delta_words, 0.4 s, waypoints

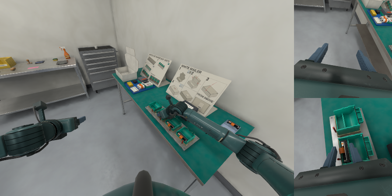R 97 498 493, -35 74 57, 85 0 52, 37. L -347 354 307, -18 58 80, 98 1 22, 83. Base. Camera 546, 0 59 81, 100 0 0

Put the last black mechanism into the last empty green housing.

R right 1 up 12 near 1 close 1 L right 0 B500500500
